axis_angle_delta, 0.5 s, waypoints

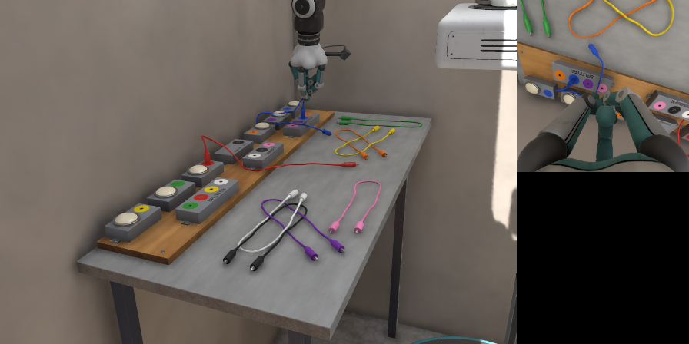R 539 -214 140, 6 -15 -99, 64 76 -7, 22, tips 0 21 114, -5 5 131, 8 11 146, 15 -17 86, -13 -5 146. Base. Camera 78 1074 473, 41 -83 -38, -91 -42 -5

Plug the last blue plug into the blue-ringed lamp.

position: 2.2 -2.3 -5.6; rotation: 0.27 0.44 0.86 22.1; gripper: 2.4; thumb: 0.0 0.4 -0.4; index: -0.9 -0.1 -0.9; middle: 0.0 0.0 0.0; ring: -0.3 0.0 0.7; little: 0.0 0.0 0.0
